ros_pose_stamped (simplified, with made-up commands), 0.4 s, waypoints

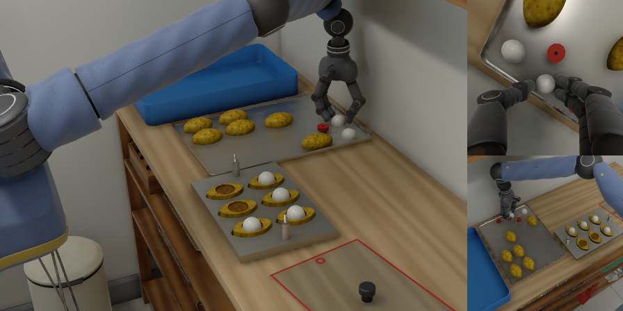R 982 -35 32, 1 0 -100, -45 89 0, 37, tips 0 -31 177, 15 29 178, -15 29 179. Base. Camera -161 -1623 958, 40 79 -47, 87 -48 -6
pose: {position: {x: 0.9824, y: -0.0351, z: 0.0319}, orientation: {x: -0.232, y: 0.973, z: -0.001, w: 0.003}}
gripper: {position: 0.0371}
thumb: {thumb_x: 0.0000, thumb_y: -0.0306, thumb_z: 0.1769}
index: {index_x: 0.0152, index_y: 0.0288, index_z: 0.1779}
middle: {middle_x: -0.0152, middle_y: 0.0291, middle_z: 0.1785}
base: {forward: 0.0000, left: 0.0000, turn_left: 0.000}

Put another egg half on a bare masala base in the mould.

pose: {position: {x: 0.9826, y: -0.0354, z: 0.0268}, orientation: {x: -0.232, y: 0.973, z: -0.001, w: 0.004}}
gripper: {position: 0.0357}
thumb: {thumb_x: 0.0000, thumb_y: -0.0282, thumb_z: 0.1764}
index: {index_x: 0.0152, index_y: 0.0269, index_z: 0.1778}
middle: {middle_x: -0.0152, middle_y: 0.0264, middle_z: 0.1779}
base: {forward: 0.0000, left: 0.0007, turn_left: 0.000}
